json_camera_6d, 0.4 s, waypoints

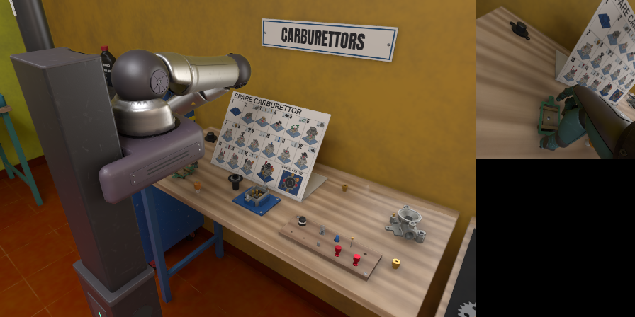R -206 37 1239, 2 88 48, 88 -25 41, 58, tips 15 -3 124, 15 96 125, 7 43 74, -10 41 66, -21 39 59. Base. Camera 657, -2 -87 -48
{"arm": {"position": [-0.206, 0.037, 1.239], "rotation": [-0.480, -0.414, 0.773, 0.877, -0.250, 0.411], "gripper": 0.058, "thumb": [0.015, -0.003, 0.124], "index": [0.015, 0.096, 0.125], "middle": [0.007, 0.043, 0.074], "ring": [-0.010, 0.041, 0.066], "little": [-0.021, 0.039, 0.059]}, "base": [0.000, 0.000, 0.000]}

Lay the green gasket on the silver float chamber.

{"arm": {"position": [-0.207, 0.047, 1.244], "rotation": [-0.486, -0.417, 0.768, 0.874, -0.254, 0.415], "gripper": 0.056, "thumb": [0.015, 0.000, 0.124], "index": [0.015, 0.093, 0.125], "middle": [0.007, 0.044, 0.074], "ring": [-0.010, 0.040, 0.065], "little": [-0.021, 0.039, 0.059]}, "base": [0.000, 0.000, 0.000]}
